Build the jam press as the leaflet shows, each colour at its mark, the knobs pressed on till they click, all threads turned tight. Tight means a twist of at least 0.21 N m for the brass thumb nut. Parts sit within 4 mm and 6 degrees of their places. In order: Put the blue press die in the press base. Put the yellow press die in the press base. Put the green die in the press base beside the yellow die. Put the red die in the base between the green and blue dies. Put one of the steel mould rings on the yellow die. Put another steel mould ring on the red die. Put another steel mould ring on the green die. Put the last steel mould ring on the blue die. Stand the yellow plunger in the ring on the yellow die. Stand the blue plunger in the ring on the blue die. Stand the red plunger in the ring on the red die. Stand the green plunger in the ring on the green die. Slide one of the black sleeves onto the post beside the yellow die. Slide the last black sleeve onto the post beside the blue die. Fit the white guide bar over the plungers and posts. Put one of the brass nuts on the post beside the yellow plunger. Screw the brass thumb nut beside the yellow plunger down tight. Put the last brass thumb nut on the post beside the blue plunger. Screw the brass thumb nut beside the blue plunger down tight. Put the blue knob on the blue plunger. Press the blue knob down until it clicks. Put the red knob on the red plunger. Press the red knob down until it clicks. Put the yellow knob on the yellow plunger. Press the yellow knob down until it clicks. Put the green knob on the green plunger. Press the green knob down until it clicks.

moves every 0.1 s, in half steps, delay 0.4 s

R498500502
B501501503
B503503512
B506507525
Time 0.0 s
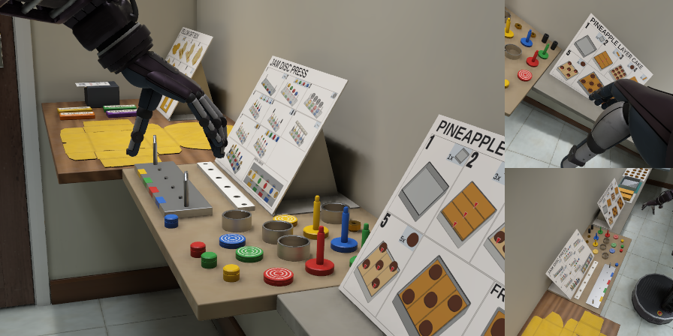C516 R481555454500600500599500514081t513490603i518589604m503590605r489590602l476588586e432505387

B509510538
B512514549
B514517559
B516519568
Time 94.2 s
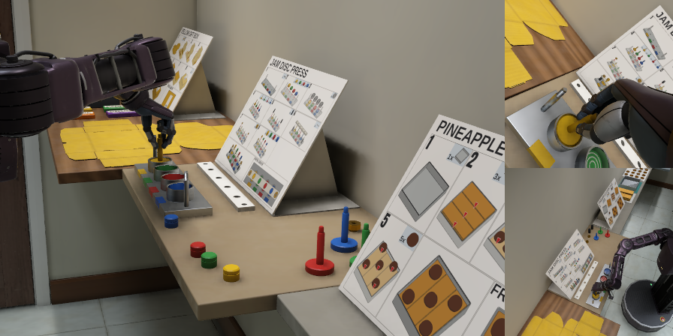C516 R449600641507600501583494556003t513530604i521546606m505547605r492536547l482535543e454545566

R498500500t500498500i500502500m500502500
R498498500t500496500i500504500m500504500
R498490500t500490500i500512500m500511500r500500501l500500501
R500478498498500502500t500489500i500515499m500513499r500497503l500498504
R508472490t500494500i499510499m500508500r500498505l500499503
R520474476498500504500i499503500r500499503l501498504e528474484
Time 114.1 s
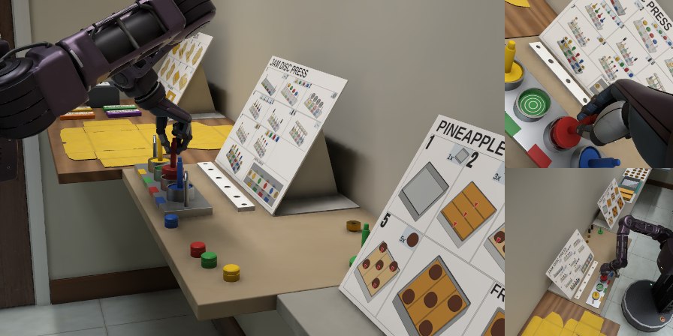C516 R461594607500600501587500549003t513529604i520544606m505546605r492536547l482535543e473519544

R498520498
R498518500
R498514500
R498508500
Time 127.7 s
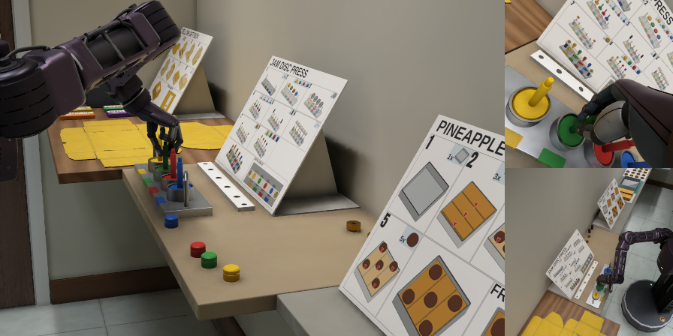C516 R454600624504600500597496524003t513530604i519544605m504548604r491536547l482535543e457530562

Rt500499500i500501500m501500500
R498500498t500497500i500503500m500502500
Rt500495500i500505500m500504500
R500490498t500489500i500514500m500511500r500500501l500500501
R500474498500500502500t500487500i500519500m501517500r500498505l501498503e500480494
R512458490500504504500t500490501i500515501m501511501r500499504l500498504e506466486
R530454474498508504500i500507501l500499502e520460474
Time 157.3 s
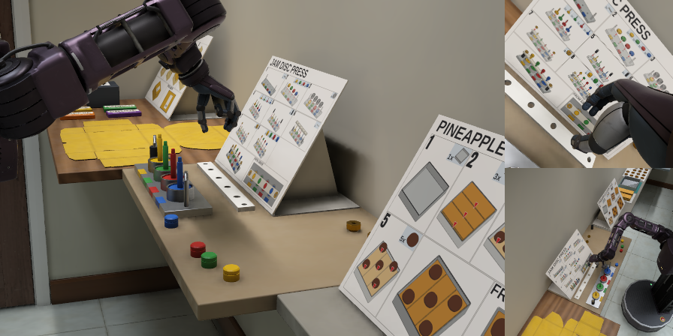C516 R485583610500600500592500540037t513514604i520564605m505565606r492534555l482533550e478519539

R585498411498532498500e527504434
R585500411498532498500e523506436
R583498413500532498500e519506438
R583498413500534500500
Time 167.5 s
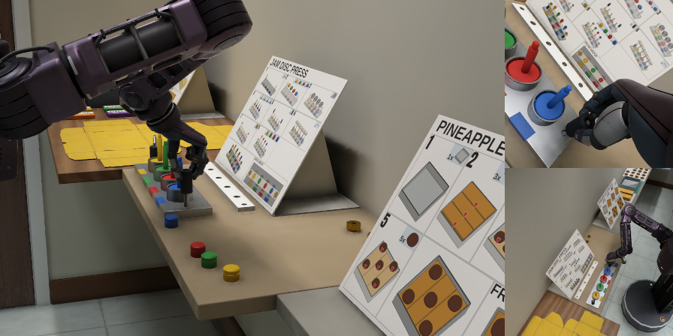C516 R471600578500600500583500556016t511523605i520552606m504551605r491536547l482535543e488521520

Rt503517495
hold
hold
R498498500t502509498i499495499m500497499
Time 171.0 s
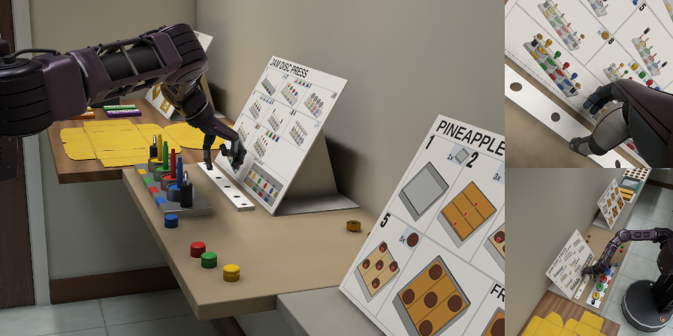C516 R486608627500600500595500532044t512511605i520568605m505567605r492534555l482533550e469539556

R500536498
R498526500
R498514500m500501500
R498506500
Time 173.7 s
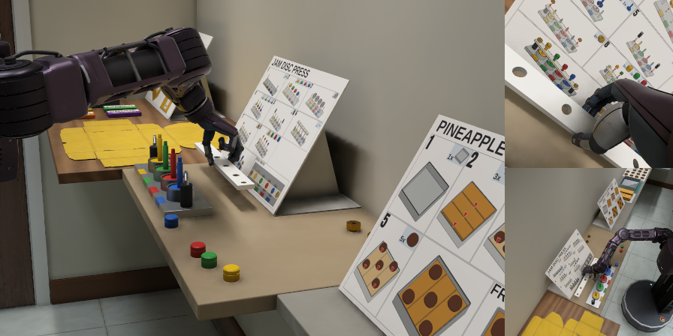C516 R485603627500600500595500532030t513517604i520559605m506559605r492533550l482533545e471540554

R410486467e472450500
R410498467e466458506
R428506473i497482494m498482493r499501499l500501499e466466508
R450512482e474480508
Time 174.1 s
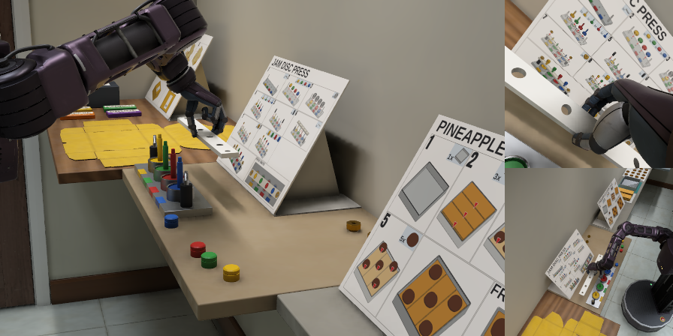C516 R474588623500600500595499533030t512517604i521559605m506560605r492534548l482534544e469525552

R472512490e488494506
R488506496
Rt505536485r500502500
hold
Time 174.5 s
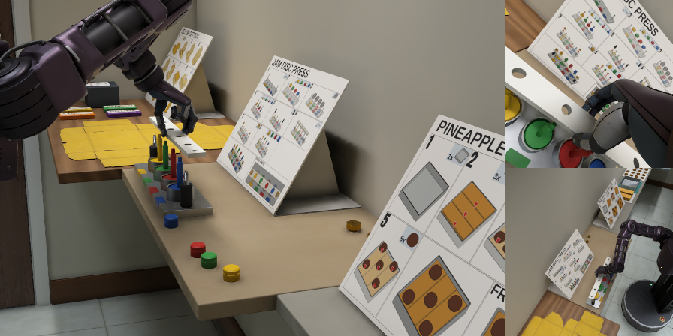C516 R459588617501600500595499533030t512517604i520559605m506560605r492534547l482534543e463516552

hold
hold
R498498498
hold
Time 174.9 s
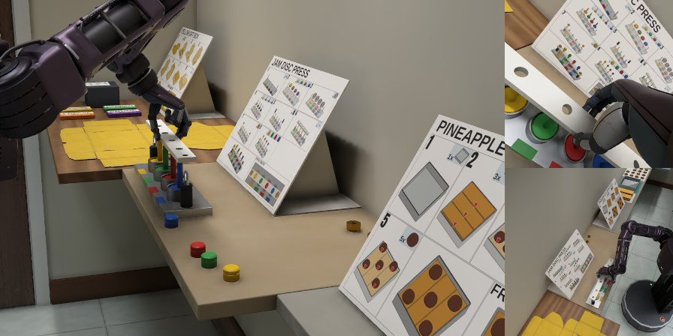C516 R457589617500600500595500533030t512517604i519559605m505559605r491536547l482535543e461516553

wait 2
R498502500500498500500
R496506500500496498500
R496510500500494496500
R496510500
R498512500
R498512498
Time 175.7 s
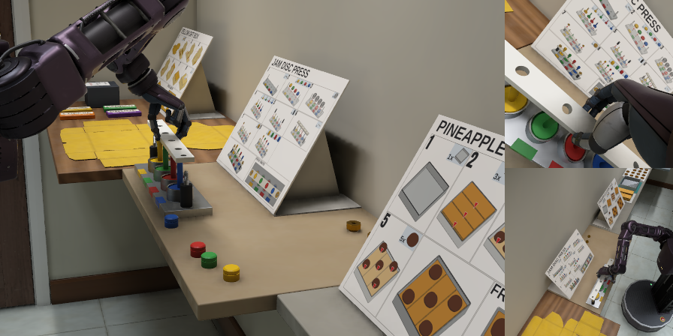C516 R457589617500600500594500533030t513517604i519560605m505559605r491537547l482535543e461516553

R498512498
R498510498t503536485
R498510500
R498510500
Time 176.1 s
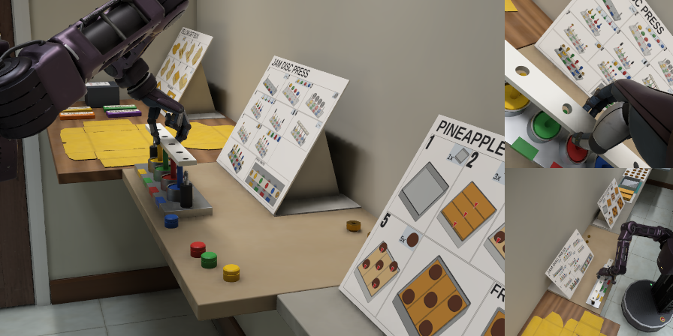C516 R457592617502600500594498535030t513517604i519560605m505559605r491537547l482535543e461517554

R496512500
R496512498
R498510498
R498510498
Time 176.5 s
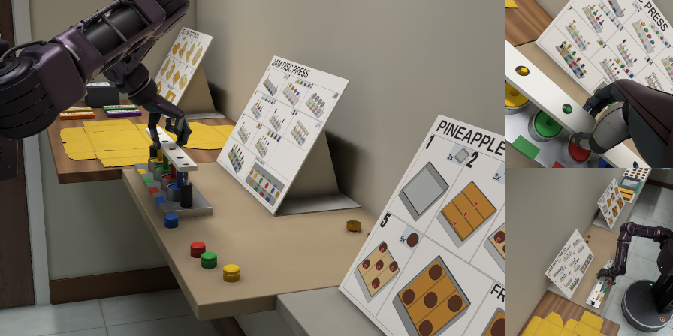C516 R457594617502600500594498535030t513517604i519560605m505559605r491537547l482535543e461518554

R498508500
R498506500
hold
R498498498
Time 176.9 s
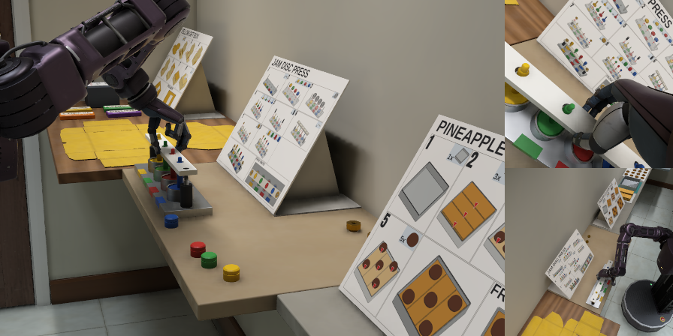C516 R457597617502600500594498535030t513517604i519560605m505559605r491537547l482535543e461520555

hold
hold
hold
R498500500t502536486
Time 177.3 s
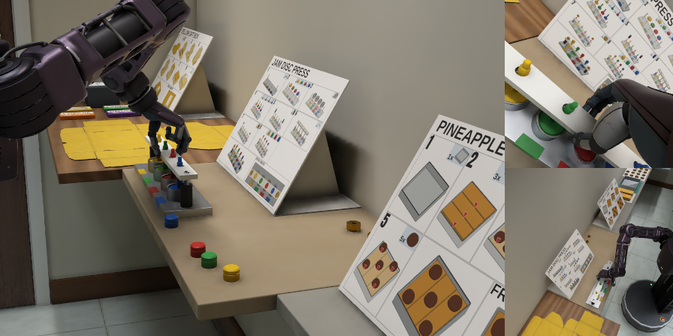C516 R457598617502600500594498535030t513517604i519560605m505559605r491537547l482535543e461521556

R498504500500502500500
R498508500
R498512500
R498512500
R498514498
R498516498
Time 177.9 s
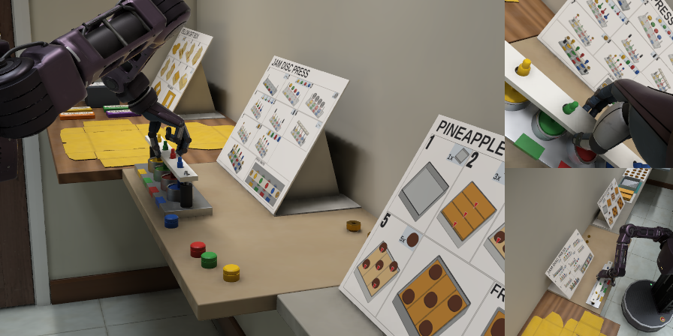C516 R457599617502600500594498535030t512517604i519559605m505560605r491537547l482535543e461521556

hold
hold
R498504500e494496502
R498494500
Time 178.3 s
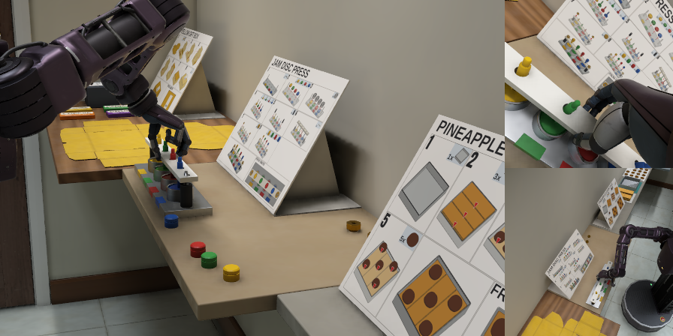C516 R457600617502600501594498534030t512517604i519559605m505559605r491537547l482535543e461522556

R498494500
hold
hold
hold
hold
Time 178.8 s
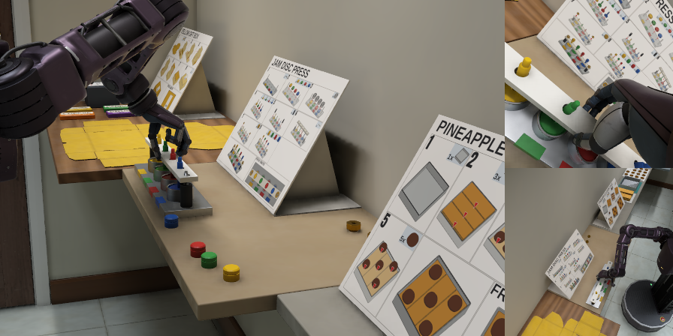C516 R457599617502600500594498534030t512517604i519559605m505560605r491537547l482535543e461521556

R498502498500500498500
R498506498500502498500e506514502
R498510498
R498514500
R498514498
R498498500
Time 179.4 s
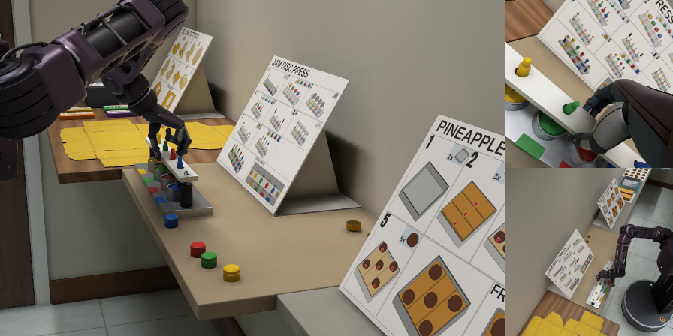C516 R457599617502600500594498534030t512517604i519559605m505559605r491537547l482535543e461521556

hold
hold
hold
hold
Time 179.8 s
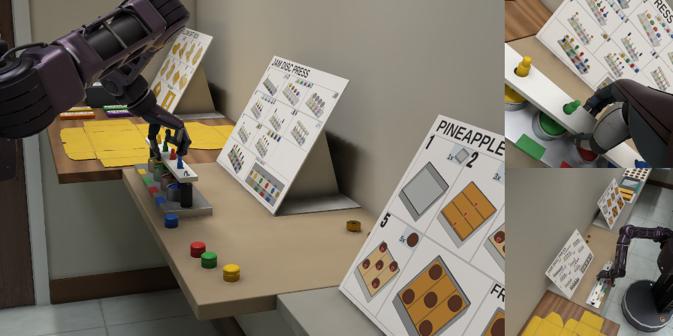C516 R457600617503600500594497533030t511517604i519559605m505560605r491537547l482535543e462523557

hold
R498492498
R498488498
hold
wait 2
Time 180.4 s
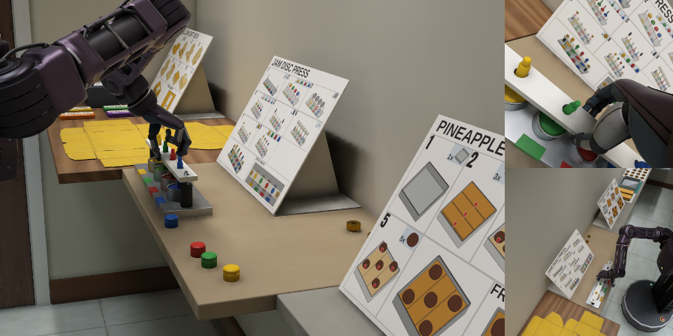C516 R457600617502600500594498533030t511517604i519559605m505560605r491537547l482535543e462523556

hold
R496502500
R496506500
R496510500
R498510500500502500500
R498512500
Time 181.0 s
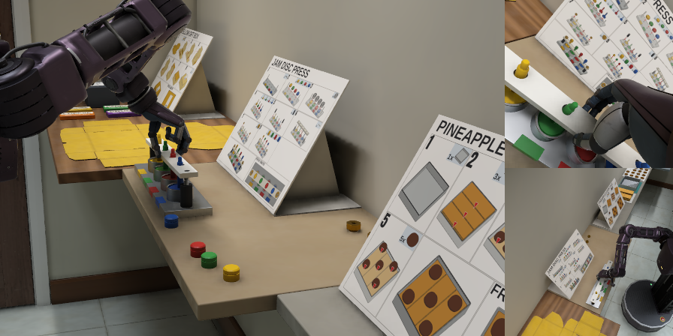C516 R457599617502600500594498533030t511517604i519559605m505560605r491537547l482535543e462522556

R498510500500500500500t505536486
hold
hold
Rt503528491i499486496m500486495
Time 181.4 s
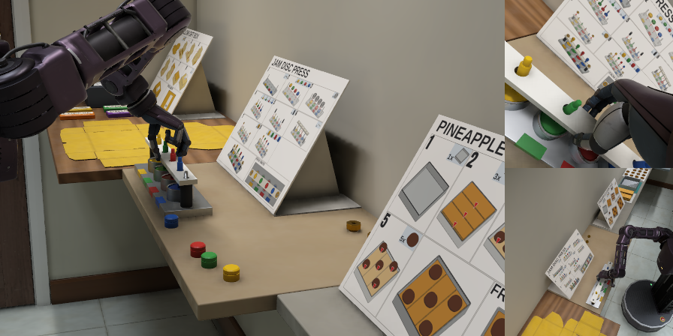C516 R457600617502600500594498533030t511517604i519559605m505560605r491537547l482535543e462524557

R498498500t501510498i500495499m500495499
R498496500t500499500i500501500m500501500
R498494500t500497500i500503500m500503500
R498484500t500496500i499505500m500505500
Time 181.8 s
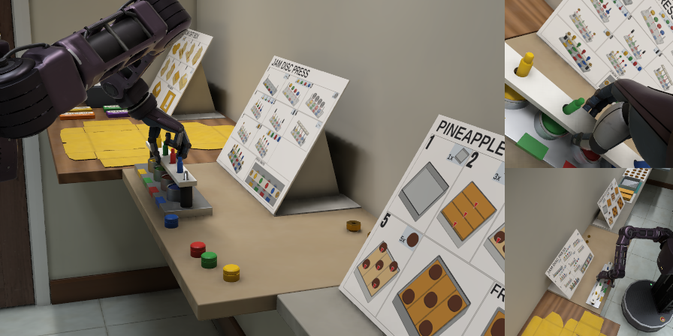C516 R457602617502600500594498533030t512517604i519560605m505560605r491537547l482535543e462524557

R498470498t500492500i500509500m500509500r500498502l500500502
R498450498500500502500t501495500i500505500m500505500r500499503l500499502
R498436498t501499500i501502500r500498505l501498505e498460482
R498428500r500499503l500499503e486444480
R498430500498500502500t500502500e480444482
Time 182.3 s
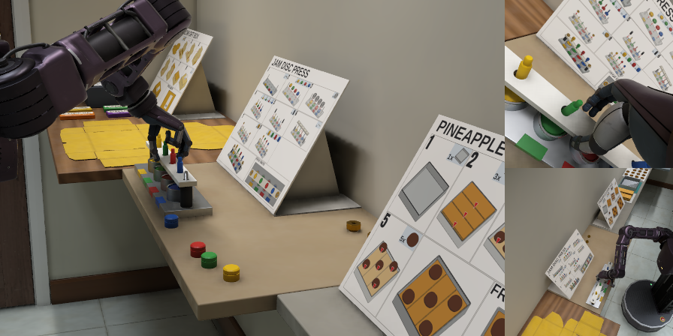C516 R457600617502600500594498533039t512513604i519564605m505564606r491536547l482535543e462524557

R498444500r500500502l500500501
R498462500
R498482498l501500501
R498492500r500500502l501500501
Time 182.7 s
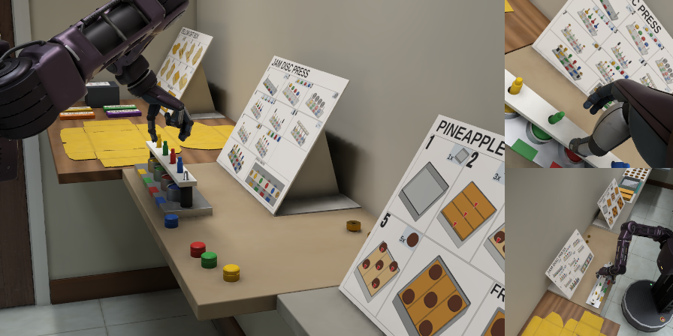C516 R457588617501600500594499533046t513510604i520568605m505568606r491534552l482533547e461517554

Rl500500501
Rl500500502
hold
B499504500
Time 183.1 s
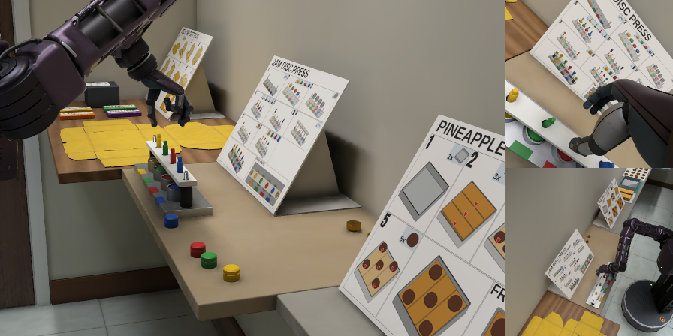C516 R457582617500600499594500533045t512511604i520568605m505568606r492534554l482533548e459511551

B497516500
B495532499
B493545499
B492549499
B492544499
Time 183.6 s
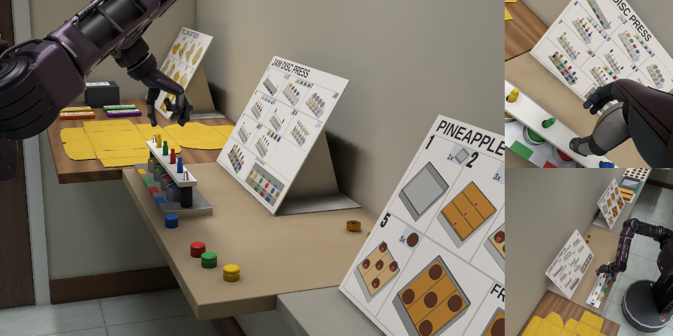C516 R457582617500600499594500533045t512511604i520568605m505568606r492534555l482533550e459511552

B495529499
B498513500
hold
hold
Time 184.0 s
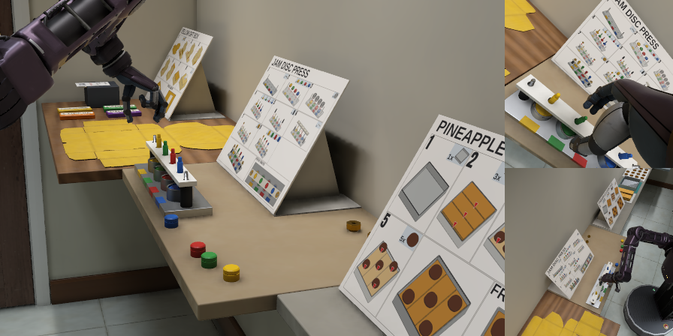C516 R440582627501600499594500533045t512511604i520568605m505568606r492534555l482533550e445511560

hold
hold
hold
hold
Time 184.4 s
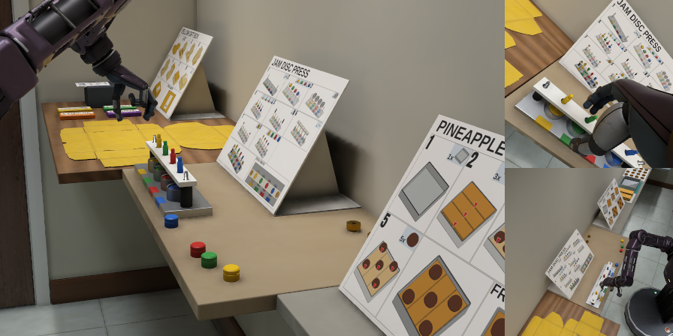C516 R437581629500600499595500533045t512511604i520568605m505568606r492534555l482533550e439511564

hold
Rt500499500i500501500m500498499
Rt500495501i498507501m499488494
Rt500487500i496515500m499478483
Rt500482499i495517499m500474468
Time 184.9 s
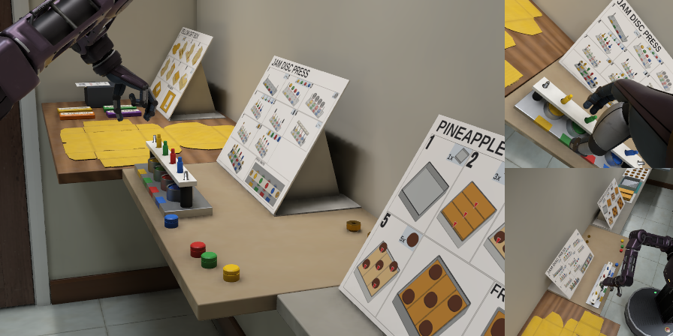C516 R436581629500600499595500533045t512511604i520568605m505568606r492534555l482533550e439511564

Rt501484498i495513497m501481468
Rt500491498m501492477
hold
Rm500500495
hold
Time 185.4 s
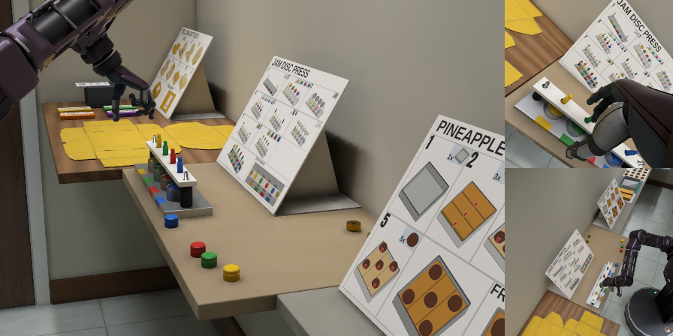C516 R436581629500600499595500533052t512499605i516583606m504545587r492534555l482533550e439511564

hold
hold
hold
hold
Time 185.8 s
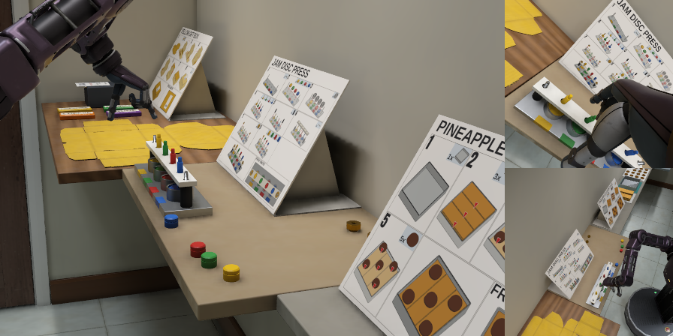C516 R436581629500600499595500533059t512490603i513585605m505537563r492534555l482533550e439511564

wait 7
R508490492t500509502i499495501
R524480484500498500500t500517501i499488500
R550476468500496500500t500516501i500490500
R570482455500494500500t500512500i500494499
R589488443500492500500i500492499e561486427
R599492439500492500500t500506500i500497500e561490419
R603494437500492500500i500496500e561498415
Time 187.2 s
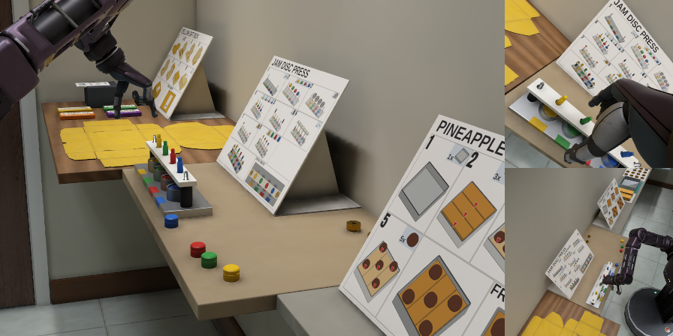C516 R439579628500600499594500533042t512502605i512576607m505537562r492534555l482533550e440510562

R603496437500492500500t500502500i500497500e557506415
R601498435500492498500t501513498i501484498m500500498r500500499l500500499e555514412
R601500437500492498500t501504500i501495500m500499500r500499500e559532411
R601498437500492500500t500499500i500502500m500500501l501500500e555540410
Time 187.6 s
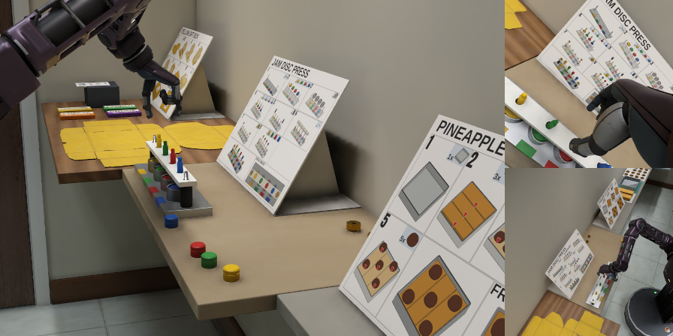C516 R457577617500600499592500538030t512511605i512569605m505537562r492534555l482533550e451508549

R601500437500492500500m500500501r500500501e549548412
R601498439500492500500l500500501e539548416
R601498439500494498500e535556422
R603498437500494498500e525548428
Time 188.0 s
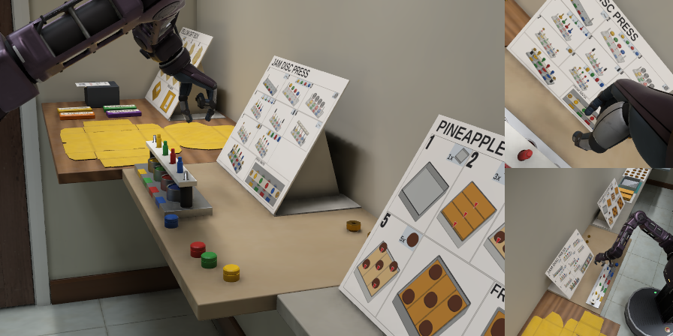C516 R477577605500600499590500543017t513518604i513560605m505536562r492534555l482533549e462511532

R603500435500492498500e517538436
R603498437500492500500e508526446
R599498437500492500500e506524458
R601500437500492500500e506526468
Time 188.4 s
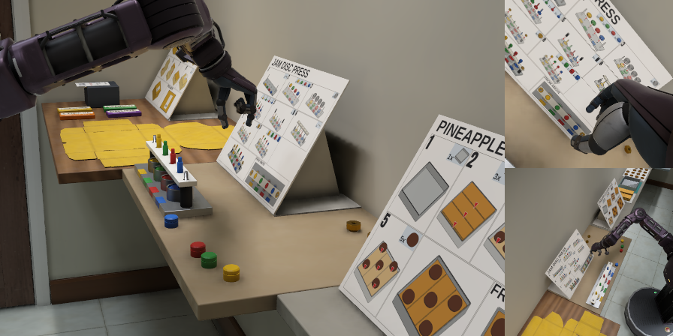C516 R497577593500600499588500548024t513514604i513565605m505537562r492534556l482533550e471520516

R601502437500492498500e506528476
R601510439500492498500e506528488
R597522441500492498500e508532502
R588540445500494498500e510538512
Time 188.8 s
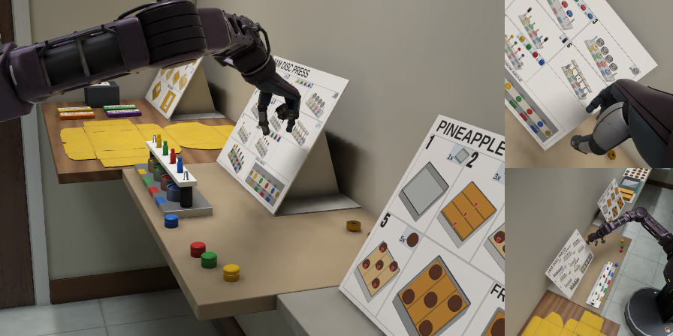C516 R517577580500600499585501552025t513514604i513565605m505537562r492534556l482533550e473526506

R578554451500494498500
R562572461500494498500
R548584470500492498500
R532592480500492498500
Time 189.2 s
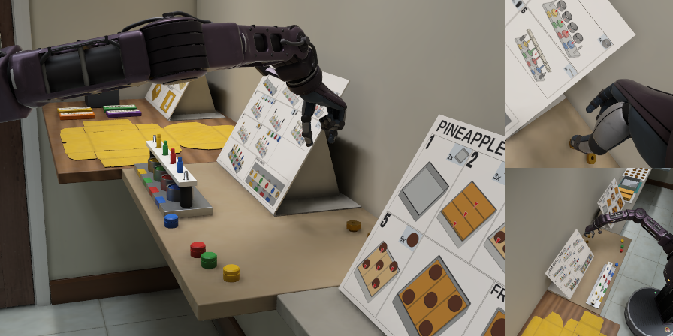C516 R537580568500600500582501557025t513514604i513565605m505537562r492534556l482533550e474532503

R518590488500494500500
R508572494500496500500
R502550498
R498524500502498498500
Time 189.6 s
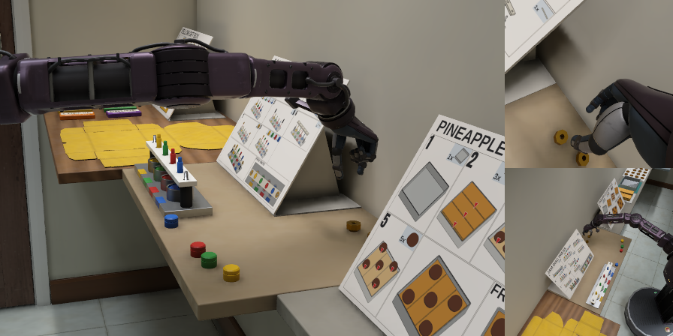C516 R549594561500600500579500561025t513514604i513565605m505537562r492534556l482533550e476542508

hold
hold
hold
hold
